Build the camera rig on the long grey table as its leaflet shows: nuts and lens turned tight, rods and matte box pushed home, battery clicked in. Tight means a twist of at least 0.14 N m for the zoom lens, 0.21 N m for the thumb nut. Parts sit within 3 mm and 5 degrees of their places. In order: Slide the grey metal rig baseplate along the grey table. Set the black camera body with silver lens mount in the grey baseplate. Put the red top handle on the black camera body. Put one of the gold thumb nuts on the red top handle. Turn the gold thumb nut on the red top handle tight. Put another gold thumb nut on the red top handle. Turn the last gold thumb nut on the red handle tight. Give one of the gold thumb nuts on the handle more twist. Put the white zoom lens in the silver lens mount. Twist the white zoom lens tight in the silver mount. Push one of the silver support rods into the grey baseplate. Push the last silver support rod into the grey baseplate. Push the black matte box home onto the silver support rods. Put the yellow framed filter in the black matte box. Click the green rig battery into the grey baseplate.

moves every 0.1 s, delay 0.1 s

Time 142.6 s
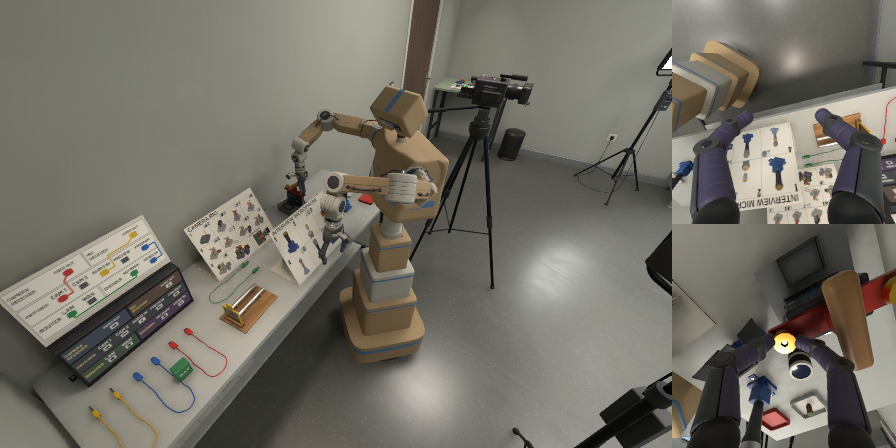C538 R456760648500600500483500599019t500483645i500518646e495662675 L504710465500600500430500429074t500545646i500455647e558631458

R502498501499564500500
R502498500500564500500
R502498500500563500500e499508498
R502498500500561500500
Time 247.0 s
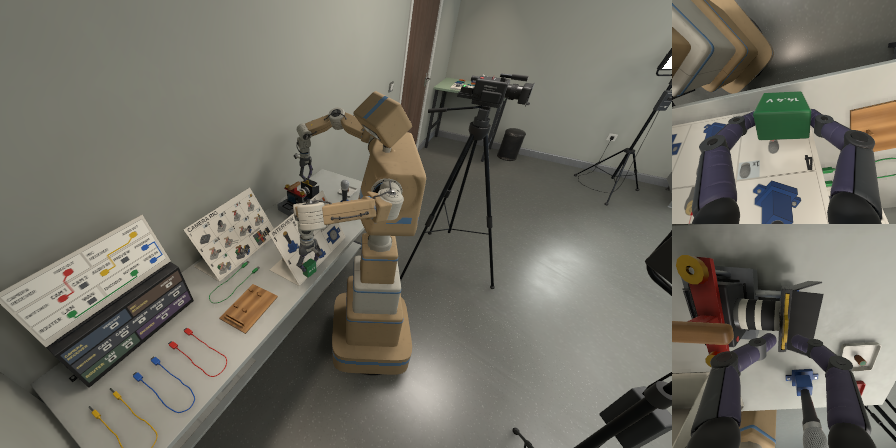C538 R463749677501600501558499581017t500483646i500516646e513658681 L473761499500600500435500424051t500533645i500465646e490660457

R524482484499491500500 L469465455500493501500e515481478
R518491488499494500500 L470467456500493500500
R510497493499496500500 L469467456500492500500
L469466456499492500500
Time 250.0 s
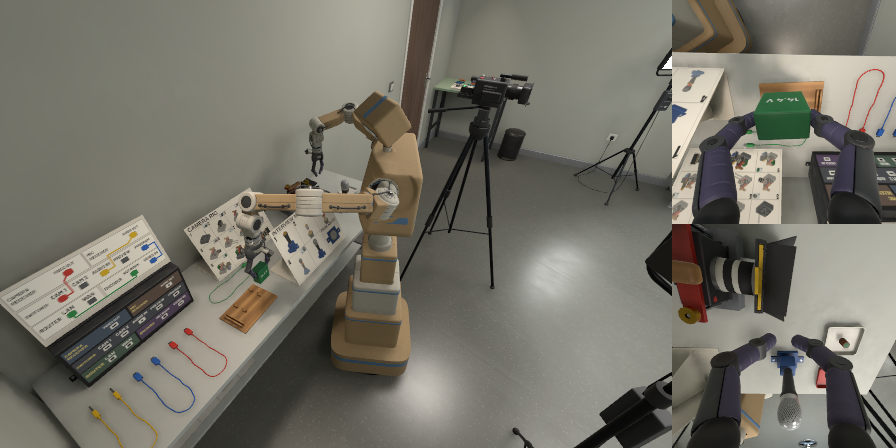C538 R483745682500600500558500581017t500483646i500516646e535655691 L430727468500600500449500414051t500533645i500465646e482647466

B499497441
B499497433
B499497428
B499496423
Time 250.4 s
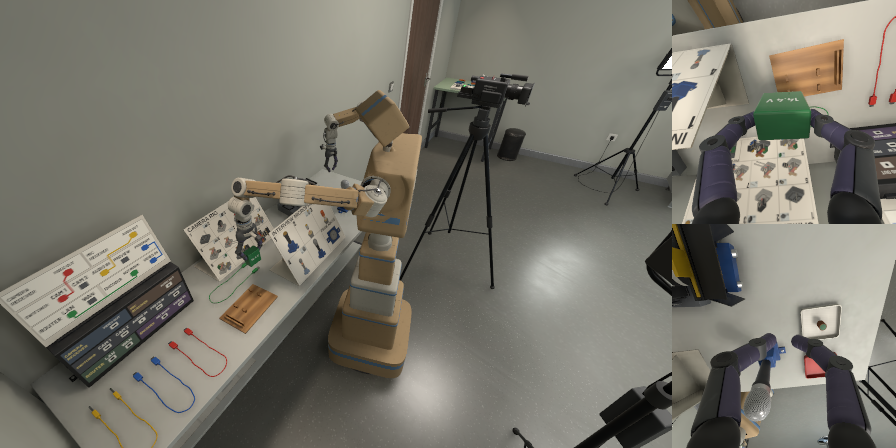C538 R506745696500600500572500570017t500483646i500516646e560655695 L416727494500600500434500424051t500533645i500465646e467647483

B499496419
B500496416
B499496414
B499496413
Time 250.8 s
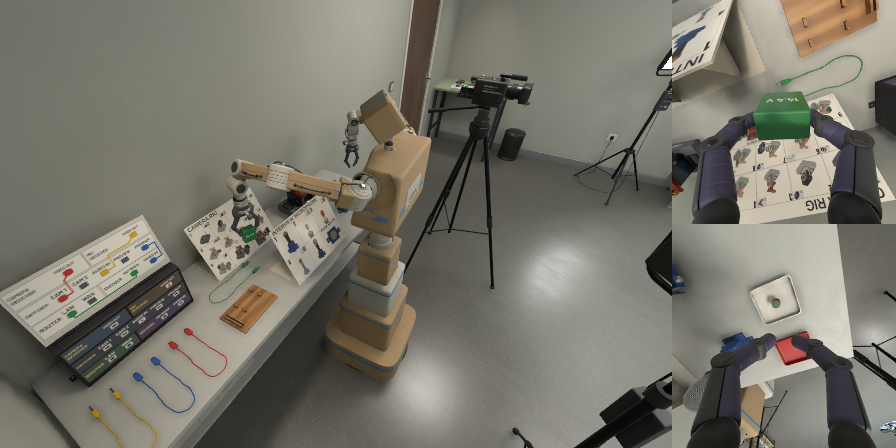C538 R540745707500600500586500551017t500483646i500516646e593655694 L406727531500600500419500441051t500533645i500465646e453647510

B499496411
B499496411
B499496415
B499496415
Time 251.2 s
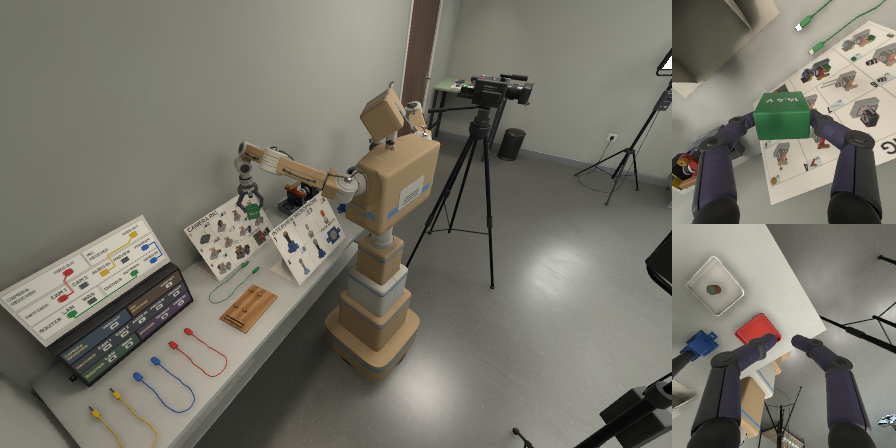C538 R579745710500600500596500528017t500483646i500516646e627655684 L405727573500600500407500464051t500533645i500465646e445647541

B499496419
B499496421
B499496425
B499497432
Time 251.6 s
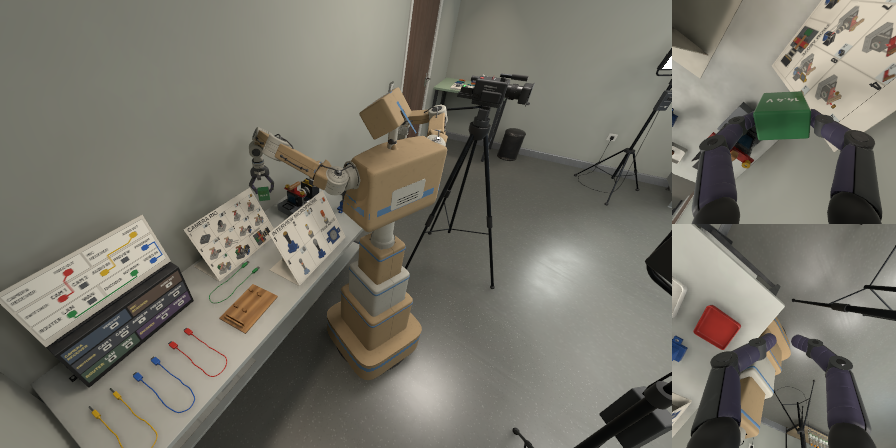C538 R614745704500600500600500505017t500483646i500516646e654655668 L414727611500600500401500486051t500533645i500465646e445647570

B500497437
B500498442
B499498450
B499498457
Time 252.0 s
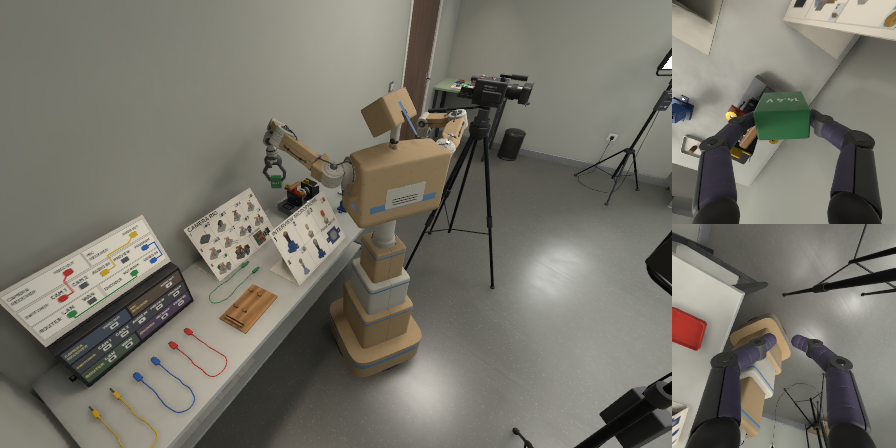C538 R639745695500600500599500488017t500483646i500516646e671655653 L425727638500600500400500504051t500533645i500465646e449647590

B500498465
B500499473
B500499482
B500500490
